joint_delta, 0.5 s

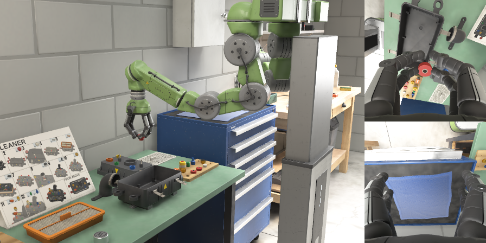R joints 47 17 83 17 109 160 -28, 422 -561 1157, 0 0 -100, 0 100 0, 126, tips 18 -74 147, 18 74 147, -18 74 147, -18 -74 147. L joints 16 -18 80 56 107 164 -75, 467 303 1049, 0 -2 -100, 96 26 -1, 6, tips 18 14 143, 18 -9 142, -18 -19 146, -18 19 146. Torso joints 811. Base. Camera -571 1535 1480, 55 -81 -23, -83 -56 1

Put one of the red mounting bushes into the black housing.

R500500499500500500500500i500500500m500500500 L664538309597639335478494t500485493i500518491m500531485r500469485 B500500500
